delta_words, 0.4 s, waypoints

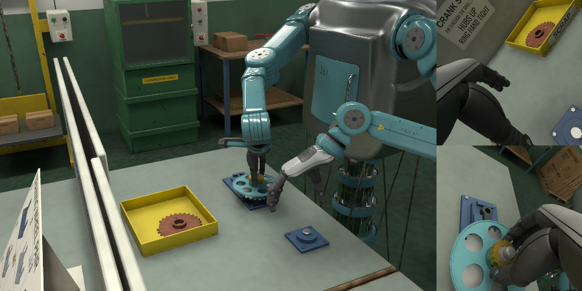R 91 549 1041, 0 100 0, 24 0 97, 38, tips 15 20 125, 21 73 126, 4 72 126. L 162 483 794, 0 100 -1, 99 0 13, 96, tips 15 12 123, 21 -103 125, 4 -106 126. Base. Camera 624, -1 39 92, 100 3 0

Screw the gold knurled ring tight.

R right 0 cw 32 close 17t501522495i499484496m501493498 L right 0 tipaway 1t500500500i500497499m500500499 B499500500
